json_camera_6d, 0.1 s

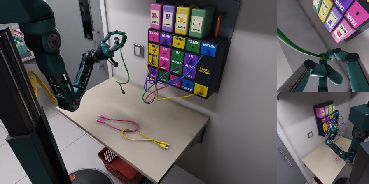R -79 -282 971, 78 -59 -23, -21 -59 78, 23, tips 0 29 106, 15 9 151, -10 6 148. Base. Camera 1713, -2 -83 -56
{"arm": {"position": [-0.079, -0.282, 0.971], "rotation": [0.595, 0.559, 0.578, -0.211, -0.585, 0.783], "gripper": 0.023, "thumb": [0.000, 0.029, 0.106], "index": [0.015, 0.009, 0.151], "middle": [-0.010, 0.006, 0.148]}, "base": [0.000, 0.000, 0.000]}

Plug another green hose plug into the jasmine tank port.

{"arm": {"position": [-0.097, -0.303, 0.930], "rotation": [0.700, 0.614, 0.364, -0.034, -0.481, 0.876], "gripper": 0.008, "thumb": [0.000, 0.029, 0.106], "index": [-0.008, -0.005, 0.135], "middle": [0.009, -0.006, 0.134]}, "base": [0.000, 0.000, 0.000]}
